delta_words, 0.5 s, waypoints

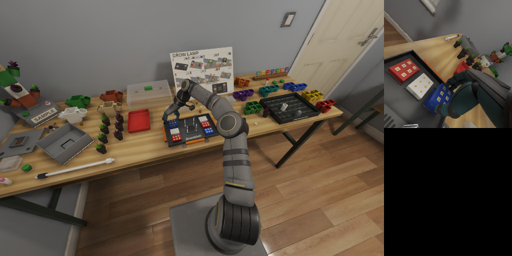R -108 558 554, 1 100 -1, -96 1 -28, 39, tips 12 14 104, 19 65 105, 4 67 105. Base. Camera 603, 0 74 67, 100 0 0

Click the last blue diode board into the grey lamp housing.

R left 1 down 20 near 1 tipleft 1 close 16t506545479i498468489m500484496 B500501500
